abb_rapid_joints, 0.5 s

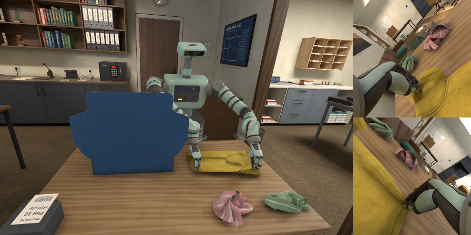R joints 101 25 -113 76 -143 56 -92, 619 -25 31, 9 0 -100, 100 -3 9, 0, tips 14 31 105, 18 42 105, 4 41 105. L joints 55 42 -35 76 55 -71 56, 675 251 67, 11 0 -99, -99 -1 -11, 0, tips 12 -31 105, 18 -43 106, 5 -42 106. Torso joints 227. Base. Camera 1314 -241 566, -93 14 -35, 13 99 5
T_ROB_R: MoveAbsJ [101.1,25.3,-113.2,76.5,-143.5,56.4,-91.9], vmax, fine, tool0;
T_ROB_R: g_MoveTo 0.0;
T_ROB_R: Set_thumb [13.6,30.8,104.7];
T_ROB_R: Set_index [18.3,41.9,105.4];
T_ROB_R: Set_middle [3.6,41.3,104.9];
T_ROB_L: MoveAbsJ [55.4,42.3,-35.5,76.1,54.6,-71.5,55.7], vmax, fine, tool0;
T_ROB_L: g_MoveTo 0.0;
T_ROB_L: Set_thumb [12.3,-31.3,105.1];
T_ROB_L: Set_index [17.8,-42.8,105.7];
T_ROB_L: Set_middle [5.0,-41.8,105.6];
Set_torso [227.1];
Set_base [0.0,0.0,0.0];

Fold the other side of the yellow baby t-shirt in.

T_ROB_R: MoveAbsJ [102.8,26.1,-115.5,83.7,-155.8,61.8,-82.5], vmax, fine, tool0;
T_ROB_R: Set_thumb [16.0,58.6,91.2];
T_ROB_R: Set_index [15.2,23.2,95.5];
T_ROB_R: Set_middle [4.3,33.1,99.9];
T_ROB_L: MoveAbsJ [48.5,47.9,-32.6,93.3,50.6,-75.7,64.6], vmax, fine, tool0;
T_ROB_L: Set_thumb [16.1,-60.9,91.0];
T_ROB_L: Set_index [15.9,-23.9,96.1];
T_ROB_L: Set_middle [4.3,-32.7,100.5];
Set_base [-0.1,0.0,0.0];
